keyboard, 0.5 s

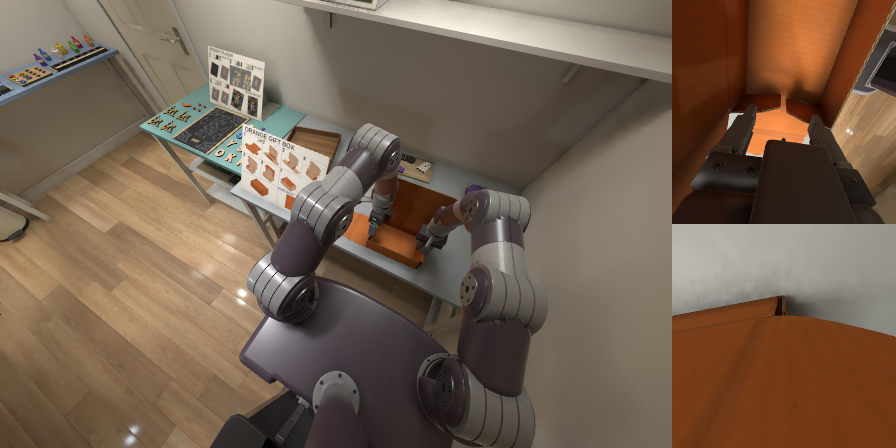R 349 821 380, -1 100 1, 89 1 -45, 26. L 160 774 459, 0 100 -1, -45 -1 -89, 75. Base. Camera 857, 0 86 51, 100 0 0

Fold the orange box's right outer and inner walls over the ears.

R> r1 w1 x19
